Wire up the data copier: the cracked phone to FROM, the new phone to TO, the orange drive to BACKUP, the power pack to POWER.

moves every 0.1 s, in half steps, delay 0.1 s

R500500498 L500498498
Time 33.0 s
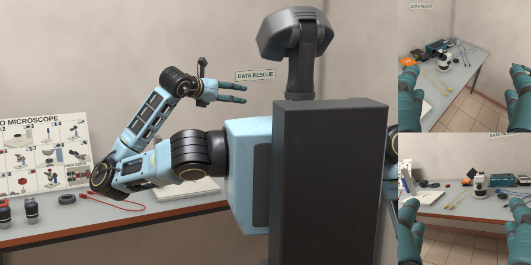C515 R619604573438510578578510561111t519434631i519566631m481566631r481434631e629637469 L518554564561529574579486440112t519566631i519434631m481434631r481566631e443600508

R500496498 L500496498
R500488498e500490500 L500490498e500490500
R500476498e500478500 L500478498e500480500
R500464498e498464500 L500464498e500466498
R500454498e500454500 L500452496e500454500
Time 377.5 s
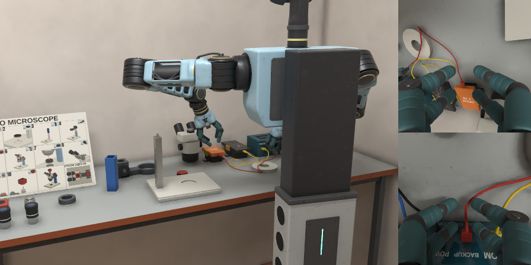C515 R586643709495598522408504462017t519483631i519516631m481518631r481482631e648579649 L512615660532591527407536491022t519519631i519481631m481481631r481519631e450540588

R503468492504500504500m500499500
R503440484509498507500
R501422462515492513500
R493424437519482518500
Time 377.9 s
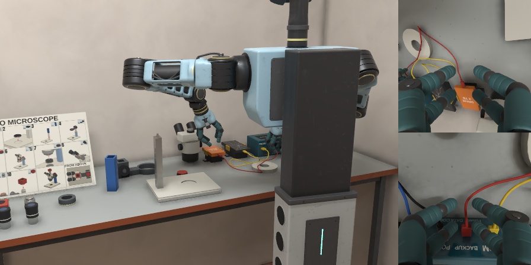C515 R586635707492596526408503461018t519483631i519517631m481517631r481483631e653578648 L512615660532591527407536491022t519519631i519481631m481481631r481519631e450540588

R478450424515470515500
R462476423511460511500
R452494426507454507500
R446502427505452506500
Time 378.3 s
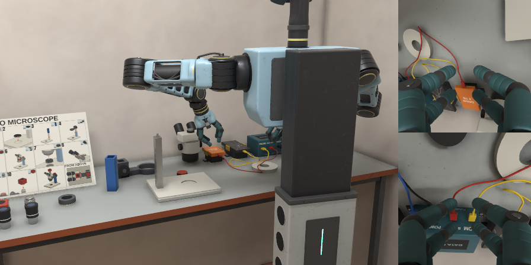C515 R582629697481593531415500447018t519483631i519517631m481517631r481483631e660578644 L512615660532591527407536491022t519519631i519481631m481481631r481519631e450540588

R446504427505452506500
R448504428505454506500
R450508428504454506500
R451510434504456506500
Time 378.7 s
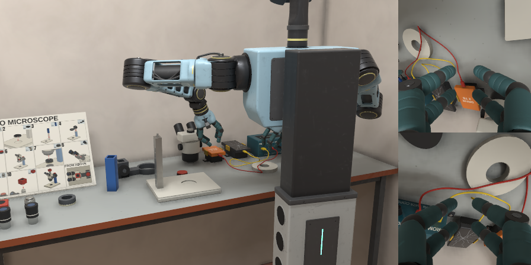C515 R572630684469591527435500424018t519483631i519517631m481517631r481483631e661579643 L512615660532591527407536491022t519519631i519481631m481481631r481519631e450540588

R462520447502462504500
R473524464502472504500
R488520479
hold
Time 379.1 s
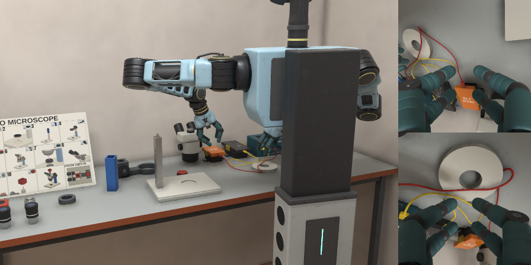C515 R566633677463591522449500414018t519483631i519517631m481517631r481483631e660580642 L512615660532591527407536491022t519519631i519481631m481481631r481519631e451540588

R500504496
hold
hold
Ri500498500m500498500r500501500
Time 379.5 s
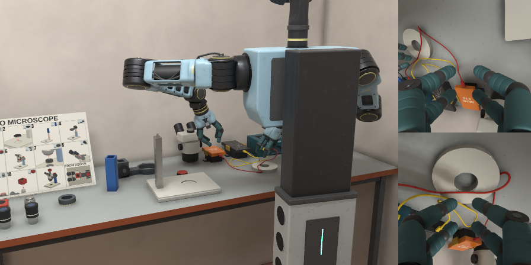C515 R566634676463590521450500413018t519483631i519517631m481517631r481483631e660581642 L512615660532591527407536491022t519519631i519481631m481481631r481519631e451540588

R502508498t500504500i500494500m500494500r500505500
R502516496
R502526496t500504500i500494500m500494500r500505500
R502528494t500504500i500494500m500494500r500505500
R502530496t500504500i500494500m500494500r500505500
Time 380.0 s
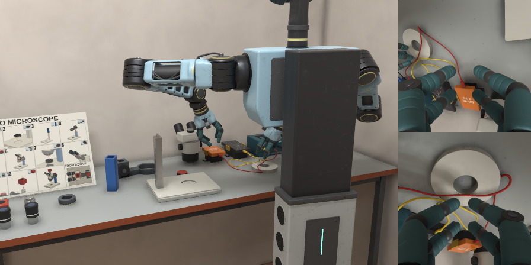C515 R566637676463590521450499414007t519487631i519511631m481511631r481488631e659582641 L512615660532591527407536491022t519519631i519481631m481481631r481519631e450540588

R502528496t500504500i500494500m500494500r500505500
R502526498t500504500r500505500
R500520498t500504500r500505500
R492514503t500501500i500497499m500497499r500502499
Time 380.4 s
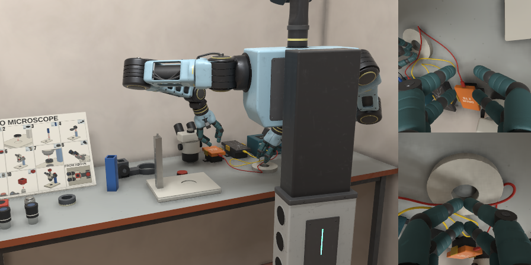C515 R566642676463590521450499414000t519492631i519506632m481506632r481492632e659583640 L512615660532591527407536491022t519519631i519481631m481481631r481519631e451540588

R481506509t500504498i500492496m500492496r500507496
R469502516i500493497m500493497r500507497
R460500521m500493497
R456498523
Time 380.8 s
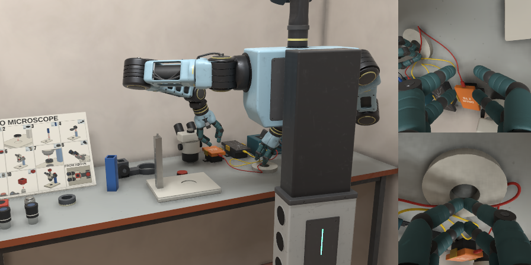C515 R563643677463590521450499413000t519493631i519505631m481505631r481493631e654584642 L512615660532591527407536491022t519519631i519481631m481481631r481519631e451540588

R454498524t500503499i500493497m500492497
R454498524t500504498i500491496m500491496r500508496
R454496524
R458490523
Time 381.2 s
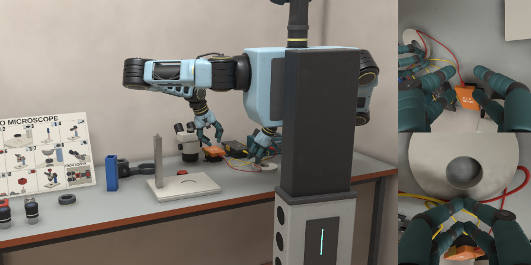C515 R555643682463590521450499413000t519493631i519505631m481505632r481493631e646585645 L512615660532591527407536491022t519519631i519481631m481481631r481519631e451540588

R464484517r500508497
R479470510
R492456503
R504448498
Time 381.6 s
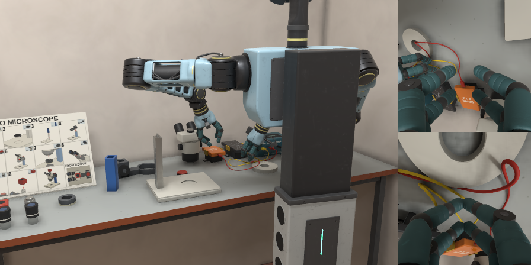C515 R549639685463590521450499413000t519492631i519504631m481505632r481493631e642584647 L512615660532591527407536491022t519519631i519481631m481481631r481519631e450540588

R508446495
R508450495t500504499i500495497m500494497r500506497
R506458495t500503499
R504470496m500495497
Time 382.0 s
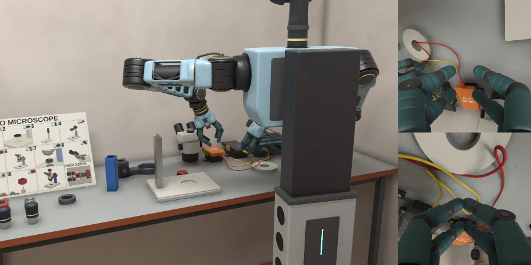C515 R550631684463590521450500414000t519492631i519505631m481505632r481493631e644581648 L512615660532591527407536491022t519519631i519481631m481481631r481519631e450540588

Ri500495498r500505498
hold
Rr500505498
Rt500502499
